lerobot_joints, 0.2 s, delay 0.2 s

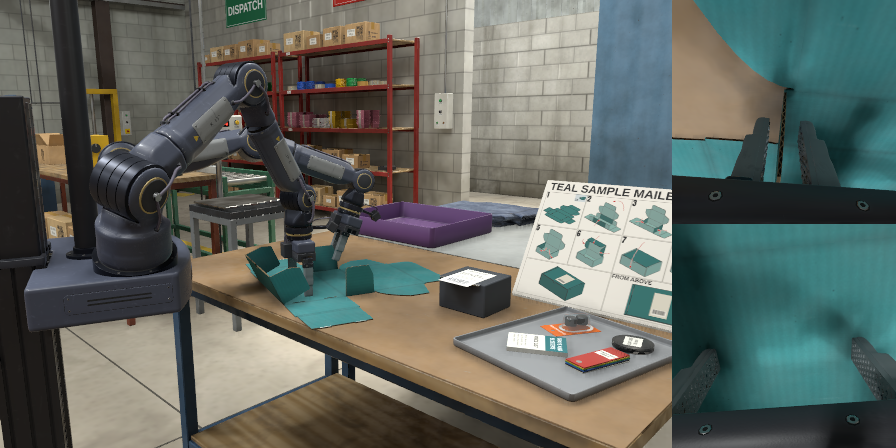R joints -39 68 -20 92 2 32 27, 453 16 15, 0 0 -100, 1 -100 0, 109. L joints -4 82 -9 30 -8 90 7, 600 155 44, -38 -2 -93, 2 -100 1, 23. Torso joints 564. Base. Camera 22 -1326 443, 36 91 -19, 93 -37 -2
{"right_j1.pos": -38.7, "right_j2.pos": 67.6, "right_j3.pos": -19.8, "right_j4.pos": 91.7, "right_j5.pos": 1.5, "right_j6.pos": 31.9, "right_j7.pos": 27.4, "right_grip.pos": 99, "left_j1.pos": -4.0, "left_j2.pos": 82.4, "left_j3.pos": -9.0, "left_j4.pos": 30.4, "left_j5.pos": -8.4, "left_j6.pos": 90.5, "left_j7.pos": 7.4, "left_grip.pos": 21, "t1.pos": 564.4, "forward.pos": 0.0, "left.pos": 0.0, "turn_left.pos": 0.0}

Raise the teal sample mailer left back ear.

{"right_j1.pos": -38.2, "right_j2.pos": 68.7, "right_j3.pos": -19.6, "right_j4.pos": 91.4, "right_j5.pos": 1.6, "right_j6.pos": 31.1, "right_j7.pos": 27.2, "right_grip.pos": 100, "left_j1.pos": -3.2, "left_j2.pos": 85.5, "left_j3.pos": -9.0, "left_j4.pos": 24.4, "left_j5.pos": -8.3, "left_j6.pos": 95.1, "left_j7.pos": 6.9, "left_grip.pos": 20, "t1.pos": 563.6, "forward.pos": 0.2, "left.pos": 0.0, "turn_left.pos": 0.0}
